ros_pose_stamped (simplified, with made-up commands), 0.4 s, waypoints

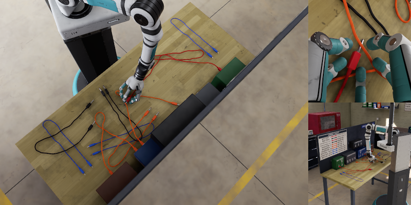R 414 90 29, 37 -60 -71, -92 -32 -22, 43, tips 0 -31 147, 29 -9 147, 18 24 146, -15 24 146, -28 -11 146. Base. Camera 868 15 1351, -27 15 -95, 37 93 4
pose: {position: {x: 0.4135, y: 0.0896, z: 0.0289}, orientation: {x: 0.730, y: -0.568, z: 0.357, w: 0.130}}
gripper: {position: 0.0434}
thumb: {thumb_x: 0.0000, thumb_y: -0.0306, thumb_z: 0.1466}
index: {index_x: 0.0291, index_y: -0.0093, index_z: 0.1467}
middle: {middle_x: 0.0180, middle_y: 0.0243, middle_z: 0.1463}
ring: {ring_x: -0.0148, ring_y: 0.0240, ring_z: 0.1456}
little: {little_x: -0.0280, little_y: -0.0105, little_z: 0.1459}
base: {forward: 0.0000, left: 0.0000, turn_left: 0.000}

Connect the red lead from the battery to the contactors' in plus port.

pose: {position: {x: 0.4137, y: 0.0885, z: 0.0272}, orientation: {x: 0.730, y: -0.567, z: 0.359, w: 0.130}}
gripper: {position: 0.0201}
thumb: {thumb_x: 0.0000, thumb_y: -0.0167, thumb_z: 0.1466}
index: {index_x: 0.0157, index_y: -0.0054, index_z: 0.1469}
middle: {middle_x: 0.0099, middle_y: 0.0138, middle_z: 0.1467}
ring: {ring_x: -0.0100, ring_y: 0.0135, ring_z: 0.1470}
little: {little_x: -0.0165, little_y: -0.0056, little_z: 0.1466}
base: {forward: -0.0001, left: -0.0001, turn_left: 0.000}
